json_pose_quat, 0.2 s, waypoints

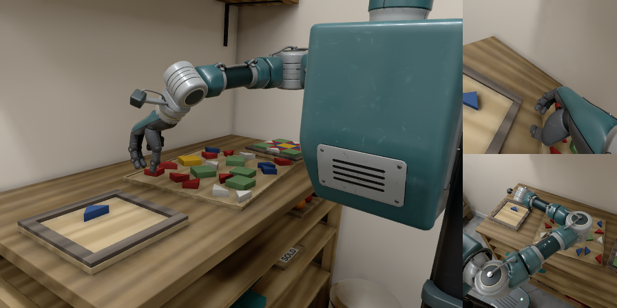R 544 44 89, 3 0 -100, 100 4 3, 29, tips 15 25 124, 24 69 126, 6 69 125, -10 40 66, -22 39 60. Base. Camera -108 495 330, 64 -73 -26, -74 -67 5
{"arm": {"position": [0.544, 0.044, 0.089], "rotation": [0.009, 0.693, 0.721, 0.012], "gripper": 0.029, "thumb": [0.015, 0.025, 0.124], "index": [0.024, 0.069, 0.126], "middle": [0.006, 0.069, 0.125], "ring": [-0.010, 0.040, 0.066], "little": [-0.022, 0.039, 0.060]}, "base": [0.000, 0.000, 0.000]}

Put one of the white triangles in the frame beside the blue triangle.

{"arm": {"position": [0.555, -0.019, 0.092], "rotation": [0.013, 0.699, 0.715, 0.012], "ring": [-0.010, 0.040, 0.065]}}
